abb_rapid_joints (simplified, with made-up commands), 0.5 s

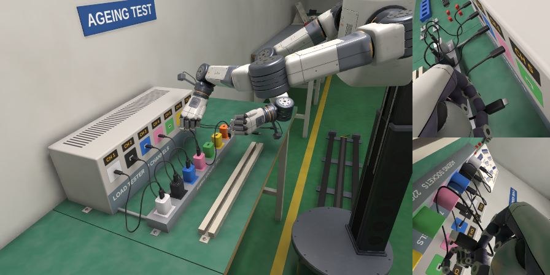R joints 59 8 -109 98 -34 -72 18, 529 123 146, 98 -17 -11, 17 99 0, 0, tips 17 38 107, 19 51 109, 7 45 63, -10 43 56, -22 42 51. L joints 76 12 -93 65 44 -95 132, 677 113 122, 18 -6 -98, -31 -95 0, 0, tips 17 -37 107, 19 -51 108, 7 -45 63, -10 -43 56, -22 -42 51. Torso joints 757. Base. Camera 459 1022 608, 14 -86 -49, -99 -12 -7
T_ROB_R: MoveAbsJ [59.4,7.5,-108.6,97.6,-33.9,-71.9,18.4], v10, fine, tool0;
T_ROB_R: g_MoveTo 0.0;
T_ROB_R: Set_thumb [16.9,37.8,106.6];
T_ROB_R: Set_index [19.0,51.5,108.6];
T_ROB_R: Set_middle [6.6,45.2,62.5];
T_ROB_R: Set_ring [-9.9,43.0,55.9];
T_ROB_R: Set_little [-21.8,41.5,51.0];
T_ROB_L: MoveAbsJ [75.8,11.6,-92.7,64.7,44.5,-94.7,132.0], v10, fine, tool0;
T_ROB_L: g_MoveTo 0.0;
T_ROB_L: Set_thumb [17.1,-36.9,106.9];
T_ROB_L: Set_index [19.2,-51.0,108.3];
T_ROB_L: Set_middle [6.8,-45.0,62.7];
T_ROB_L: Set_ring [-10.2,-43.3,55.6];
T_ROB_L: Set_little [-21.9,-41.8,50.5];
Set_torso [757.5];
Set_base [0.0,0.0,0.0];

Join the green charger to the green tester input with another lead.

T_ROB_R: MoveAbsJ [59.5,7.4,-108.6,97.6,-33.8,-72.0,18.3], v10, fine, tool0;
T_ROB_R: Set_thumb [19.0,49.7,99.7];
T_ROB_R: Set_index [22.0,40.4,100.6];
T_ROB_R: Set_middle [6.6,44.7,62.3];
T_ROB_R: Set_ring [-10.2,43.6,55.1];
T_ROB_R: Set_little [-21.4,41.5,51.2];
T_ROB_L: MoveAbsJ [77.0,0.1,-92.2,41.4,46.5,-94.4,122.0], v200, fine, tool0;
T_ROB_L: Set_thumb [18.3,-48.8,100.6];
T_ROB_L: Set_index [21.2,-39.8,101.0];
T_ROB_L: Set_middle [6.8,-44.9,62.8];
T_ROB_L: Set_ring [-10.5,-43.4,55.3];
T_ROB_L: Set_little [-21.4,-41.8,50.5];
Set_base [0.0,-0.1,0.0];
